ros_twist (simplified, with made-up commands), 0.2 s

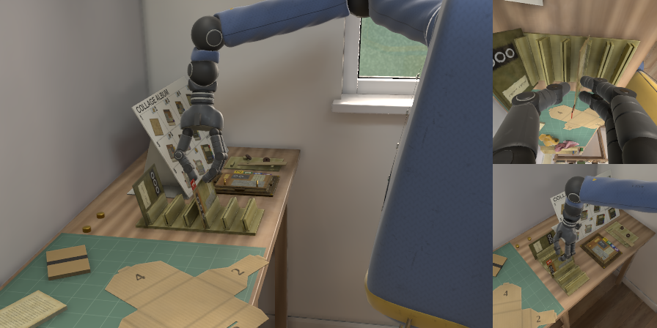R 748 -219 124, -15 31 -94, -93 -37 2, 16, tips 0 -20 177, 15 19 178, -15 19 178. Base. Camera -86 861 654, 51 -79 -35, -85 -53 -2

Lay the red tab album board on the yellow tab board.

twist: {linear: {x: -0.011, y: -0.003, z: -0.042}, angular: {x: 0.00, y: 0.00, z: 0.00}}
gripper: {position: 0.015}
thumb: {thumb_x: 0.000, thumb_y: 0.010, thumb_z: 0.000}
index: {index_x: 0.000, index_y: -0.012, index_z: 0.000}
middle: {middle_x: 0.000, middle_y: -0.011, middle_z: 0.000}
cmd_vel: {linear: {x: 0.000, y: 0.000}, angular: {z: 0.00}}
